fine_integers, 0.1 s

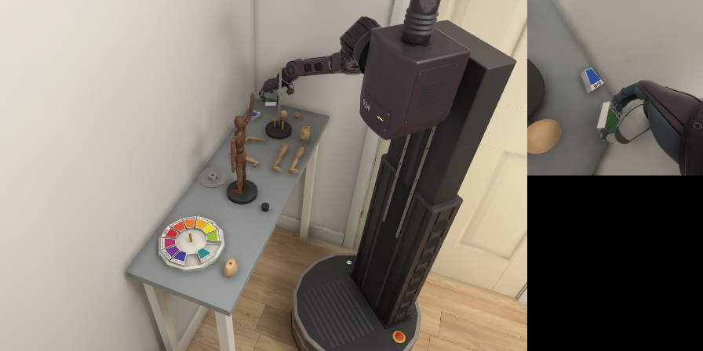R 106 -666 51, -11 -19 -98, 82 -57 2, 38, tips 12 12 104, 20 63 105, 5 63 105, -8 34 55, -18 33 50. Base. Camera 704 696 1042, -28 -67 -69, -92 38 0
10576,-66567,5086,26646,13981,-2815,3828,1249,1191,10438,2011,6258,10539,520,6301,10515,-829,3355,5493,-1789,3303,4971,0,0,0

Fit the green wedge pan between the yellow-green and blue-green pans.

8199,-62101,7820,25537,15270,-2690,2238,1449,3091,10138,1917,5466,10375,516,5442,10234,-829,3355,5193,-1689,3303,4771,13,19,3
